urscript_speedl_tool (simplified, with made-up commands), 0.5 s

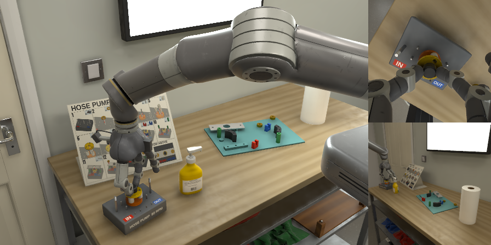R -151 599 788, 0 100 0, 32 0 95, 19, tips 0 -22 176, 30 95 176, 0 20 178, -30 96 176. Base. Camera 1535, -1 46 89, 100 1 0

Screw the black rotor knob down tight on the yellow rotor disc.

speedl(in_tool([-0.001, 0.000, 0.000, 0.00, 0.00, 2.01]), a=5)
rq_move(249)
set_thumb([0.000, 0.000, 0.000])
set_index([0.000, 0.000, 0.000])
set_middle([0.000, 0.000, 0.000])
set_ring([0.000, 0.000, 0.000])
set_base([0.000, 0.000, 0.000])
